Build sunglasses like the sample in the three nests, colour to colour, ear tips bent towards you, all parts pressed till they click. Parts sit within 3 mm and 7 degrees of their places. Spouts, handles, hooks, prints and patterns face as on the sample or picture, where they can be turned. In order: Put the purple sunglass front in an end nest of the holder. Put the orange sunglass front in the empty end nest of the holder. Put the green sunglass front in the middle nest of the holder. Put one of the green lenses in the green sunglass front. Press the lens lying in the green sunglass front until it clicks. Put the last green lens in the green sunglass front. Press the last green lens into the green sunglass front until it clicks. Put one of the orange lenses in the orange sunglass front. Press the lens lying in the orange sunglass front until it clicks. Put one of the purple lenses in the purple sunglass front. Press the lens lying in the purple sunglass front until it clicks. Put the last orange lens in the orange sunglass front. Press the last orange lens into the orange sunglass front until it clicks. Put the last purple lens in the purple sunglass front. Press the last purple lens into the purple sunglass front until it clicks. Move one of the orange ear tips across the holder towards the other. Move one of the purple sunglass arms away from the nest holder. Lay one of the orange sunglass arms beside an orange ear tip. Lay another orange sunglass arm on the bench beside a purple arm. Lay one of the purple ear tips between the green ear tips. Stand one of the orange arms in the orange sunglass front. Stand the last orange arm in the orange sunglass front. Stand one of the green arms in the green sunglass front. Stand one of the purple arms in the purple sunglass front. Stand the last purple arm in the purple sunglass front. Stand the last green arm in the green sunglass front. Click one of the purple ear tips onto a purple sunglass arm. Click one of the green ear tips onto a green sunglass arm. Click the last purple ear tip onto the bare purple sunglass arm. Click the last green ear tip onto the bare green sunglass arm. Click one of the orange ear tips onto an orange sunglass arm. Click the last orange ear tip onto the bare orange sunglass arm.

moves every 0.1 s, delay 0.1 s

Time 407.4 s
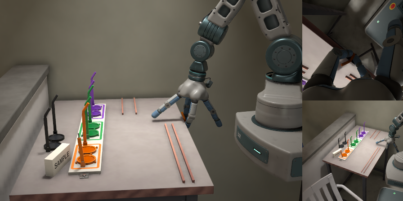C518 R534627577483599499509500400005t500488658i618500643m500512658r382500643e582502564

R498473500500500493500
R495468499500501493500
R486472499501504495500
R475480497500507497500
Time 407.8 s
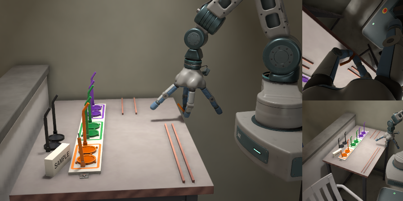C518 R532616577491600500507500400005t500488658i618500643m500512658r382500644e585499560

R462482491500511498500
R455479483500513499500
R455479469500514502500
R460482457501513505500
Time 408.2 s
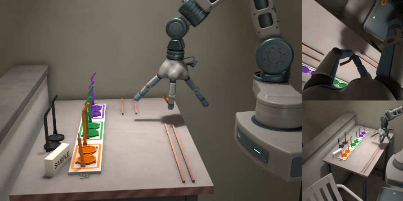C518 R515607570492600501489500401005t500488658i618500643m500512658r382500644e577499558

R466485449501511506500
R468486446501511507500
R469487445502511508500
R470487445502510508500
